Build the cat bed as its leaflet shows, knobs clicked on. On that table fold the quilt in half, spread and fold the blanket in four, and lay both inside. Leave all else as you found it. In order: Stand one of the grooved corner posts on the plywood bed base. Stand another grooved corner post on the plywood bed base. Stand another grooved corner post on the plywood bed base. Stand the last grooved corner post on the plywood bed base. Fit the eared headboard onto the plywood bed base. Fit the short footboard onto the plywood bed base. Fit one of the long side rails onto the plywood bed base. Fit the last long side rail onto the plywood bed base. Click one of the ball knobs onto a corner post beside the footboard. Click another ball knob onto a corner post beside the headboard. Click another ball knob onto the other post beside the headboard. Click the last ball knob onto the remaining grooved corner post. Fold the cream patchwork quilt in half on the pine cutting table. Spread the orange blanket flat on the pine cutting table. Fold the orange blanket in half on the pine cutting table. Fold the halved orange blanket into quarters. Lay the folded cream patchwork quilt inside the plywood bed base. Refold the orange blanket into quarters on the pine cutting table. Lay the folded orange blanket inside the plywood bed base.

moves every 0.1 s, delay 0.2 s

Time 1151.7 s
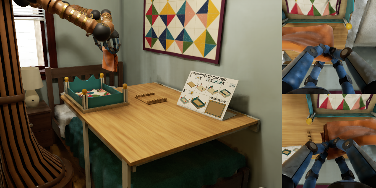C517 R449556730517598511523486596008t500493678i512498678m501521679r485504677e441515622 L422556774517598510404514524007t500508680i512503680m500481678r485499680e327470829

hold
hold
hold
hold
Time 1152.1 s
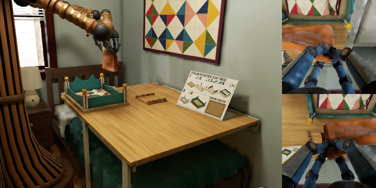C517 R448556730517598510522486596008t500493678i512498678m501521679r485504677e441515622 L421556775517598510404515524007t500508680i512503680m500481678r485499680e327470829

R499503498e503494501 L499503498
R499506498e505491499 L499506498
R499508499e505491499 L499509498
R498511498499500501500e504492499 L498511498500500501500
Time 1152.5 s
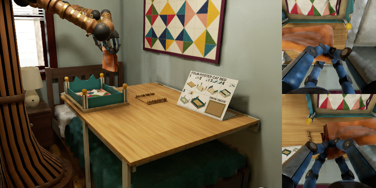C517 R448557730517598510523486596008t500493678i512498678m501521679r485504677e442513621 L421556774517598510404514524007t500508680i512503680m500481678r485499680e327471829

R498514497e501497499 L498513498499500501500
R499516496500500501500e499503498 L499515497499500501500
R499516497500500501500 L498517497
R498516497499500501500 L498516497500500501500
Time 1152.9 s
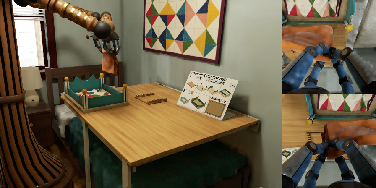C517 R448562729517598510523487597008t500493678i512498678m501521679r485504677e442513619 L421562774516598510404514524007t500508680i512503680m500481678r485499680e328474828

R498516497499500501500 L498516498499500501500
R499516497 L498516498
R499516497500500501500 L498516497500500501500
R498516497 L498516497500500501500e506505496
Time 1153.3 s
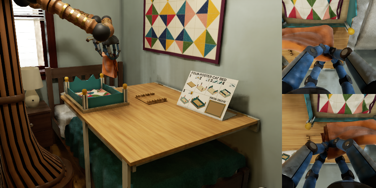C517 R448569728515598509523488597008t500493678i512498678m501521678r485504677e440517618 L421569773515599509404512524007t500508680i512503680m500481678r485499680e328479827

R498516497499500501500 L499516497499500501500e504505497
R498516497499500501500 L499516497
R498516497 L498517497500500501500
R499516497500500501500 L498516498500500501500
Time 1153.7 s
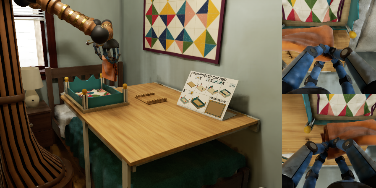C517 R447576727514599508523489597008t500493678i512498678m501521678r485504677e438520618 L421576772513599508404511524007t500508680i512503680m500481678r485499680e330482826

R499516497 L498516498499500501500
R498516498499499501500 L498516497
R498516498e500500503 L498516498
R498516499499500501500 L498516499500500501500
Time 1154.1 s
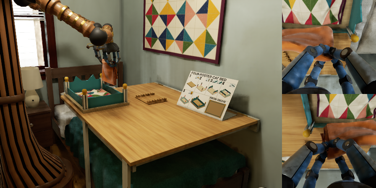C517 R447583726512599508523490597008t500493678i512498678m501521678r485504677e436523617 L420583771512599507403510524007t500508680i512503680m500481678r485499680e330487824

R499516499 L499516499e505505496
R498516499 L499516499499499501500e503505497
R498516498 L498516499e502507497
R498516499500500501500 L498516499e502507497
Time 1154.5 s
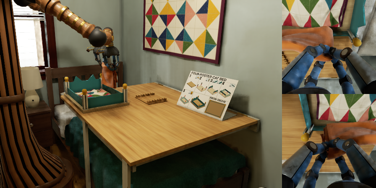C517 R447591726511599507523491597008t500493678i512498678m501521678r485504677e435524617 L420590770511599507403509524007t500508680i512503680m500481678r485499680e331491823

R499516499 L498516499
R499516499e493510504 L498516499500500501500
R498516499499500501500e491511504 L498516499
R497517499e494507505 L498516499
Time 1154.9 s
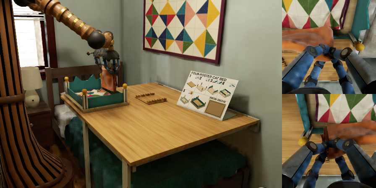C517 R447598726510599507523491597008t500493678i512498678m501521678r485504677e432528617 L420598770510599506403508523007t500508680i512503680m500481678r485499680e331494821

R497516498e497504503 L497516498499500500500
R496516497e497504501 L496516497
R494514496 L494514497
R491513494 L491513495
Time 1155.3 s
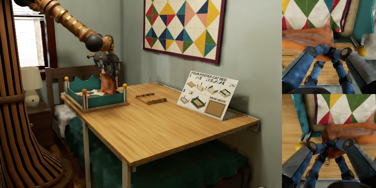C517 R446605725509599506523492597008t500493678i512498678m501521678r485504677e429532617 L419605770509599505403508523007t500508680i512503680m500481678r485499680e331498820

R489511493 L489511493
R488509492501500499500 L488509492501500499500
R488509492501500498500 L488509492502500498500
R488510492501500498500 L488510492501500498500
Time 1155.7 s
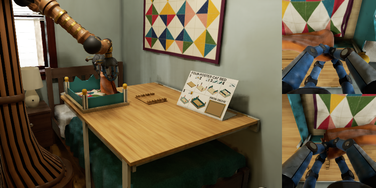C517 R442610723509599506523492597008t500493678i512498678m501521678r485504677e426535614 L415610768510599506403508523007t500508680i512503680m500481678r485499680e329502819

R489511493501501498500 L489511493501500498500
R490512494501501498500 L491512494
R492512495 L493512495501501499500e500503499
R493511495501500499500 L494511496501501499500e500502499
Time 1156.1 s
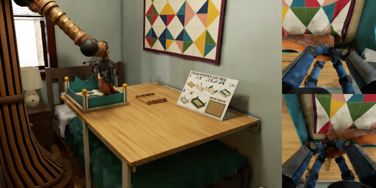C517 R438615720513599508523489597008t500493678i512498678m501521678r485504677e422538610 L411615765513599508403511524007t500508680i512503680m500481678r485499680e327506819

R495508496 L495509497501500499500e500502499
R496506497500501499500 L496506498
hold
R498501499500500500500 L499501499
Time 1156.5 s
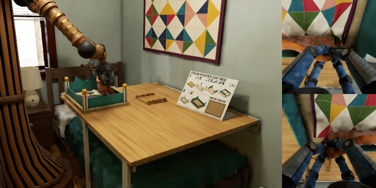C517 R435619719514599509523488597008t500493678i512498678m501521678r485504677e420540609 L409619763515599509404512524007t500508680i512503680m500481678r485499680e326507819

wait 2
L499500500
hold
R499500499 L498500499
R498499497 L497499499
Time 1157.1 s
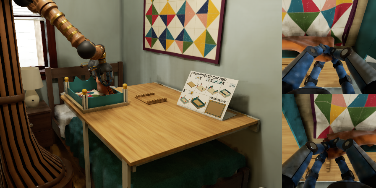C517 R435619719515598509523488596008t500493678i512498678m501521678r485504677e420540608 L409619763515599509404512524007t500508680i512503680m500481678r485499680e326507818

R498499497 L498498499
L499499499
hold
hold
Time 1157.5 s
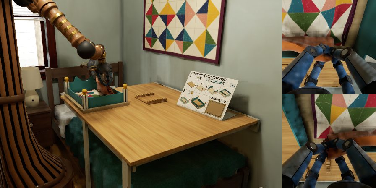C517 R434619718515598509523488596008t500493678i512498678m501521678r485504677e420540608 L408619763515599509404512524007t500508680i512503680m500481678r485499680e326507819

hold
R498501498 L497502498500500499500
R496503497501500499500 L496503497
R494505497501500498500 L494505497501500498500
R494507496501500497500 L493507496502500497500
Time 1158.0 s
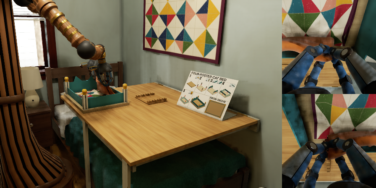C517 R434619718515598510523487596008t500493678i512498678m501521678r485504677e419541607 L408619763516598509404513525007t500508680i512503680m500481678r485499680e325508819

R493509495502500497500e498501495 L492509495502500497500
R492509495502500497500 L491509495502500497500
R491509494502500497500 L491510494503500497500
R490509495502500496500 L491510494503500497500
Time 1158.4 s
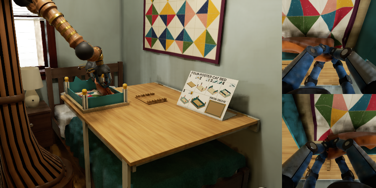C517 R431623716520597512523484596008t500493678i512498678m501521678r484504677e417542604 L405623761520597512405517525007t500508680i512503680m500481678r485499680e322511818

R491509494502500496500 L491510494502500496500
R491509494502500497500 L490510494502500496500
R491509494503500496500 L490509494503500496500
R491510494503500495500 L490509494503500496500e496506498
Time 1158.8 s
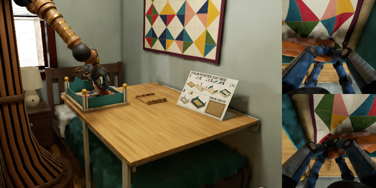C517 R428627714525596515522480595008t500493678i512498678m501521679r484504677e414544600 L401627759525596515406521526007t500508680i512503680m500481679r485499680e319516817

R491510494503500495500 L490510493503500495500
R490509494503500495500 L491509494503500495500
R490509493503500495500 L490509494503500495500
R490509494504500495500 L490509493504500494500
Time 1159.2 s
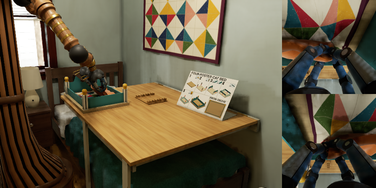C517 R424631712532593519520474594008t500493678i512498678m501521679r484504677e410546596 L397631756532593519407527527007t500508680i512503680m500481679r485499680e316520815

R490509494504500494500 L490509494504500494500
R490509494503500494500 L490509494503500495500
R490509493503500495500 L490510494503500495500
R490509493504500494500 L490510494504500494500
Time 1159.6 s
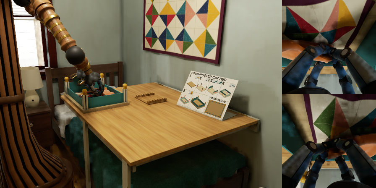C517 R420634709540589524517467593008t500493678i512498678m501521679r484504677e407547593 L393634754540589523410533529007t500508679i512503680m500481679r485499680e312526813

R491509494504500494500 L490509494504499494500
R491509494504500494500 L491508494504499493500
R492508495504500494500 L492508494504500494500e497508494
R493506496503500495500 L493507495504500495500
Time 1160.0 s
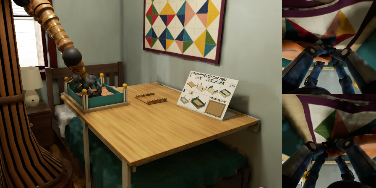C517 R417637707546584528515462591008t500493678i512499678m501521679r484504677e404548590 L390637752546584528413538530007t500508679i512503680m500481679r485499680e309530811

R494505497502500496500 L495505496503500496500
R496504497502500497500 L496504497501500497500
R497502498 L497502499
hold
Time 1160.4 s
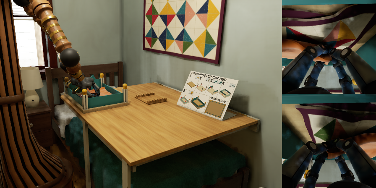C517 R414640706552579532511457589008t500493678i512499678m501521679r484504677e401550589 L388640750553579531416544532007t500508679i512503680m500481679r485498680e307535807

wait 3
Rt500518486i473501480m499469479r528496481 Lt500479484i467497475m500533478r532502476
R500501499t500500495i492501491m499485490r510496492 L498500500t500498495i489497490m500515490r513502489
R500500498t500482501i512501500m499503498r491496500 L498500501t500517499i515497500m500495498r491501497
R500500498t500479501i518503502m499510500r486497501 L498500501t500521501i520496501m500488500r485501500
